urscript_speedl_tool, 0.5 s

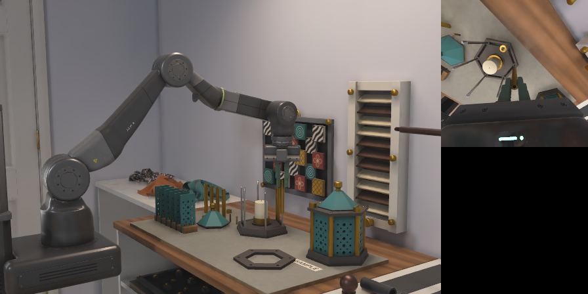R 191 330 1702, 0 100 0, 99 0 -16, 13. Base. Camera 1325, 0 12 99, 100 1 0

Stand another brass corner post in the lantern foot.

speedl(in_tool([0.002, 0.000, 0.075, 0.00, 0.00, 0.00]), a=5)
rq_move(238)
set_base([0.000, 0.000, 0.000])
